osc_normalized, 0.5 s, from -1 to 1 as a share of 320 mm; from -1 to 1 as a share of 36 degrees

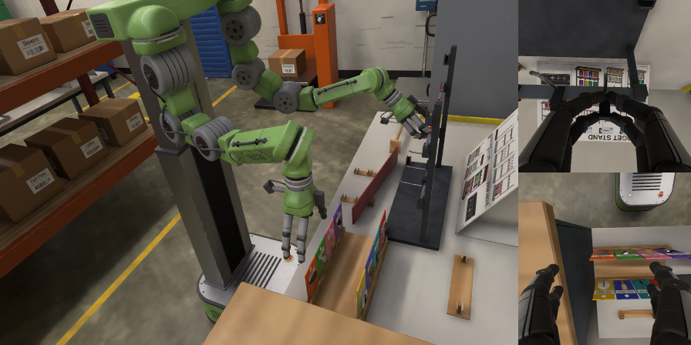R 501 -350 234, 0 0 -100, 0 100 0, 126, tips 18 -74 147, 18 74 147, -18 74 147, -18 -74 147. L 695 250 192, 72 -1 -69, 1 100 -1, 0, tips 19 9 144, 18 -6 143, -18 -14 146, -18 15 147. Base. Camera 791 -913 863, -47 68 -56, 87 46 -17

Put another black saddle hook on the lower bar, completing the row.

[0.000, 0.000, 0.000, 0.000, 0.000, 0.000, -1.00, 0.000, 0.000, 0.000, 0.000, 0.000, 0.000, 0.000, 0.000, 0.000, 0.000, 0.000, 0.000, 0.017, 0.001, -0.027, 0.006, 0.360, 0.001, 0.91, 0.000, 0.016, 0.006, 0.000, -0.024, 0.007, 0.000, -0.023, 0.009, 0.000, 0.024, 0.009, 0.000, 0.000, 0.000]
